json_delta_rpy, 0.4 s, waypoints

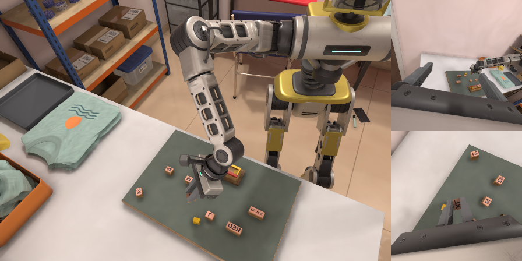R 484 -414 115, 20 -51 -84, -93 -38 0, 18. L 373 109 440, 66 -71 -24, -71 -69 13, 110. Base. Camera 801 -290 831, -60 -16 -78, -15 99 -8

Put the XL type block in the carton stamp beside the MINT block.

{"right": {"position": {"x": -34.1, "y": 22.9, "z": 2.4}, "rotation": {"roll": -0.1, "pitch": 0.0, "yaw": 39.5}, "grip": 0.00}, "left": {"position": {"x": -0.1, "y": -0.1, "z": 0.1}}, "base": {"forward": -0.1, "left": 0.0, "turn_left": 0.0}}
